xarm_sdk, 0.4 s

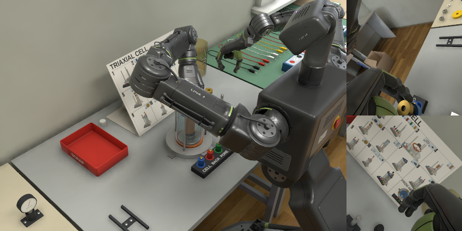R 408 -191 201, -2 0 -100, 95 30 -2, 38, tips 15 20 125, 23 73 125, 6 74 125, -10 40 66, -22 39 60. L 352 142 227, 1 1 -100, 79 -61 0, 18, tips 15 -30 124, 25 -60 125, 7 -65 125, -10 -43 56, -22 -42 51. Base. Camera -288 909 965, 53 -59 -62, -74 -67 1
right.set_servo_cartesian([408.0, -190.8, 200.8, -179.0, -0.1, 107.3])
right.set_gripper_position(336)
right.move_thumb(14.8, 20.3, 124.5)
right.move_index(23.4, 72.9, 125.1)
right.move_middle(6.4, 73.7, 124.8)
right.move_ring(-9.8, 40.3, 66.1)
right.move_little(-21.5, 39.1, 59.8)
left.set_servo_cartesian([351.8, 141.7, 227.2, 180.0, -0.9, 52.5])
left.set_gripper_position(160)
left.move_thumb(14.9, -29.7, 124.5)
left.move_index(24.7, -60.2, 125.1)
left.move_middle(6.8, -65.3, 125.3)
left.move_ring(-10.4, -43.1, 55.7)
left.move_little(-22.2, -42.3, 50.7)
base.move(0.0, 0.0, 0.0)

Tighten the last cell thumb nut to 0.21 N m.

right.set_servo_cartesian([407.8, -191.0, 200.8, -179.0, -0.1, 107.3])
right.set_gripper_position(338)
right.move_index(23.3, 72.8, 125.1)
right.move_middle(6.0, 74.2, 124.9)
right.move_ring(-9.9, 40.4, 65.6)
right.move_little(-21.3, 39.1, 59.8)
left.set_servo_cartesian([350.1, 141.3, 227.3, 180.4, -0.9, 56.7])
left.set_gripper_position(141)
left.move_thumb(14.9, -28.6, 124.5)
left.move_index(24.7, -61.3, 125.1)
left.move_middle(6.6, -66.3, 125.3)
left.move_ring(-10.8, -42.6, 55.5)
left.move_little(-21.8, -42.2, 50.6)
base.move(-0.1, 0.0, 0.0)
